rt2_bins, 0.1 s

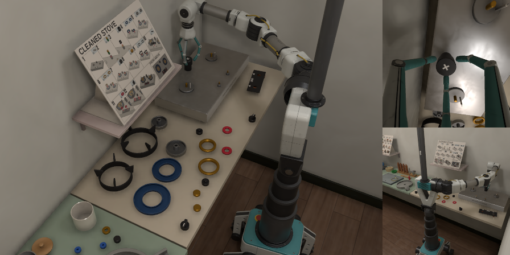R 647 -491 130, -1 2 -100, -90 44 2, 55, tips 0 -34 199, 29 17 199, -29 17 199. Base. Camera 27 1229 1434, 23 -67 -70, -94 -33 0

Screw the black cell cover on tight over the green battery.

0 128 128 128 128 129 161 175 128 128 128 128 128 128 128 128 128 128 128 128
